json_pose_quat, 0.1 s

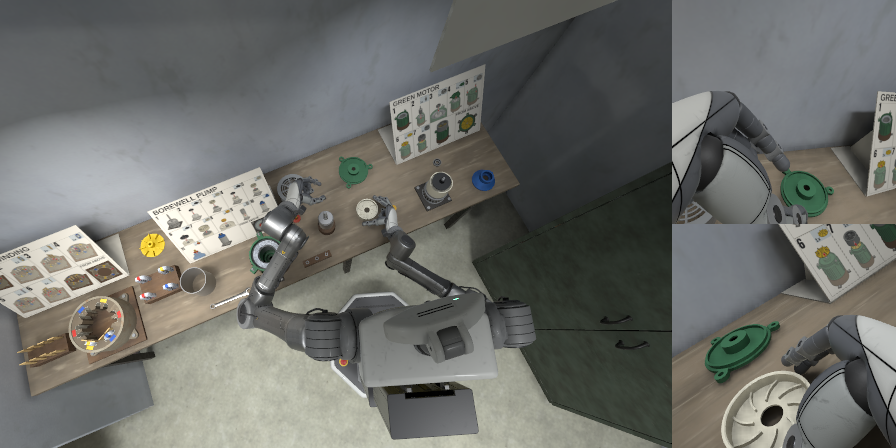R 552 42 32, 42 71 -57, 86 -51 0, 104, tips 9 -10 133, 25 111 135, 7 113 136, -11 43 71. L 553 239 289, 19 -74 -64, -97 -25 0, 21, tips 14 -25 134, 17 -77 135, 7 -47 80, -11 -44 71. Base. Camera 97 202 1436, 28 -1 -96, -7 -100 -1
{"right": {"position": [0.552, 0.042, 0.032], "rotation": [0.228, -0.769, -0.439, -0.404], "gripper": 0.104, "thumb": [0.009, -0.010, 0.133], "index": [0.025, 0.111, 0.135], "middle": [0.007, 0.113, 0.136], "ring": [-0.011, 0.043, 0.071]}, "left": {"position": [0.553, 0.239, 0.289], "rotation": [0.261, 0.717, -0.552, 0.336], "gripper": 0.021, "thumb": [0.014, -0.025, 0.134], "index": [0.017, -0.077, 0.135], "middle": [0.007, -0.047, 0.080], "ring": [-0.011, -0.044, 0.071]}, "base": [0.000, 0.000, 0.000]}

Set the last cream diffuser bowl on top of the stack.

{"right": {"position": [0.555, 0.049, 0.026], "rotation": [0.228, -0.769, -0.440, -0.403], "index": [0.025, 0.112, 0.135]}, "left": {"thumb": [0.015, -0.025, 0.134], "index": [0.017, -0.076, 0.135], "ring": [-0.011, -0.043, 0.071]}}
